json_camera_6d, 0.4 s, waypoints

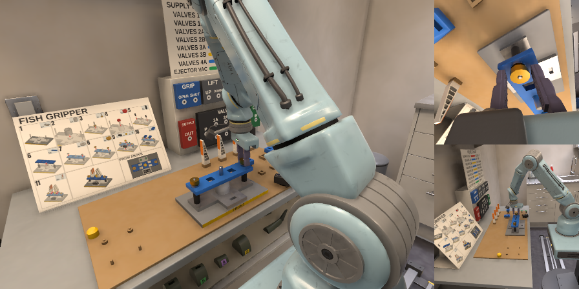R 75 39 711, 6 93 37, 33 33 -88, 33. Base. Camera 410, -6 -93 -37
{"arm": {"position": [0.075, 0.039, 0.711], "rotation": [0.942, -0.179, 0.285, 0.331, 0.332, -0.883], "gripper": 0.033}, "base": [0.000, 0.000, 0.000]}

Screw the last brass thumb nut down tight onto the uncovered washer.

{"arm": {"position": [0.065, 0.044, 0.702], "rotation": [0.276, -0.373, 0.886, 0.959, 0.048, -0.279], "gripper": 0.033}, "base": [0.000, 0.000, 0.000]}
